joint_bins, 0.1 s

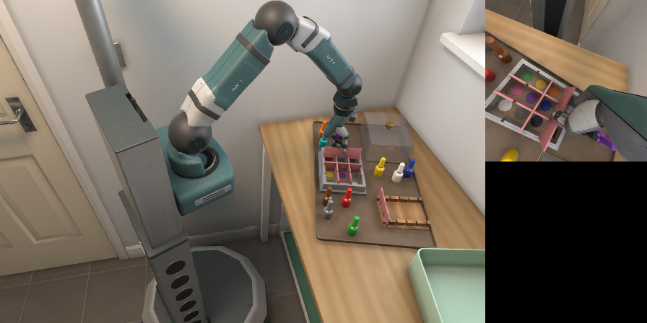R joints 7 38 100 42 -136, 570 -98 79, 38 -47 -80, -51 62 -60, 0, tips 36 51 118, 21 48 121, 5 41 64. Torso joints 668. Base. Camera -179 -677 908, 36 61 -71, 85 -52 -2

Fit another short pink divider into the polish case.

128 128 127 128 128 0 128 128 128 128 128 128 128 128 128 128 128 128 128
